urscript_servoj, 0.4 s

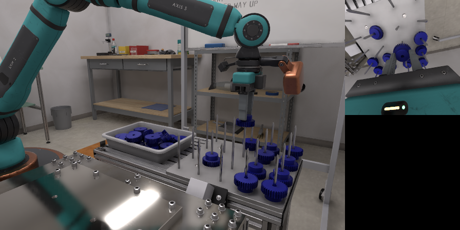R joints -4 36 74 0 70 24, 978 65 133, 0 0 -100, 33 94 0, 35. Camera 960 -615 300, -27 93 -25, 96 28 -1
servoj([-0.0707, 0.6220, 1.2887, -0.0008, 1.2226, 0.4119])
rq_move(174)

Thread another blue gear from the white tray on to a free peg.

servoj([-0.0714, 0.6516, 1.3393, -0.0008, 1.1425, 0.4127])
rq_move(194)
